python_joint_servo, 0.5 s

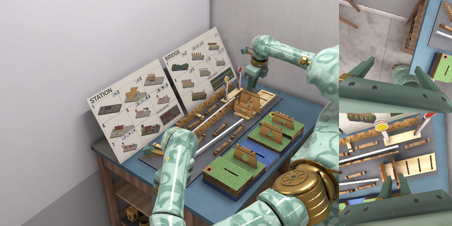R joints 71 52 -48 81 104 -116 58, 587 -410 138, 18 -1 -98, -1 -100 1, 20. L joints 73 67 -50 130 125 -126 101, 426 300 204, 20 0 -98, -1 -100 0, 110. Torso joints 271. Base. Camera -102 850 1037, 55 -59 -59, -75 -65 -5
right.servo_j([1.232, 0.916, -0.832, 1.413, 1.814, -2.021, 1.007])
right.gripper.move(0.020)
left.servo_j([1.271, 1.176, -0.875, 2.270, 2.188, -2.201, 1.761])
left.gripper.move(0.110)
torso.move(0.271)
base.move(0.000, 0.000, 0.000)

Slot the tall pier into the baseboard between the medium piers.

right.servo_j([1.197, 0.902, -0.827, 1.390, 1.778, -1.975, 0.962])
